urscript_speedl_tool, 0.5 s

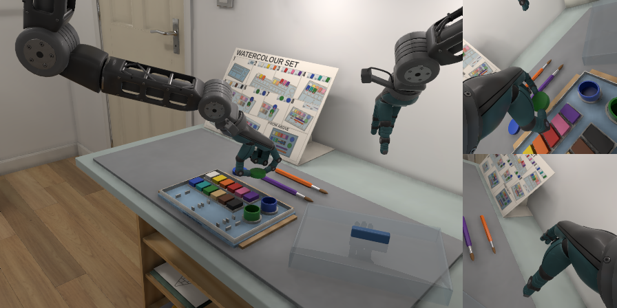R 338 328 840, 0 100 -1, 19 1 98, 96, tips 15 -12 123, 21 106 124, 4 106 125, -13 107 122. L 73 450 888, -1 100 1, -91 0 -41, 21, tips 17 -22 107, 18 -72 107, 6 -44 63, -10 -42 56. Base. Camera 507, 1 41 91, 100 -3 0

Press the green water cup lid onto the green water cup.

speedl(in_tool([0.000, 0.000, 0.000, 0.00, 0.00, 0.00]), a=5) # right
rq_move(0) # right
set_thumb([0.000, 0.000, 0.000]) # right
set_index([0.000, 0.000, 0.000]) # right
set_middle([0.000, 0.000, 0.000]) # right
set_ring([0.000, 0.000, 0.000]) # right
speedl(in_tool([0.150, 0.083, 0.001, 0.00, 0.00, 0.70]), a=5) # left
rq_move(237) # left
set_thumb([0.000, 0.000, 0.000]) # left
set_index([0.000, 0.000, 0.000]) # left
set_middle([0.000, 0.000, 0.000]) # left
set_ring([0.000, 0.000, 0.000]) # left
set_base([0.000, 0.000, 0.000])
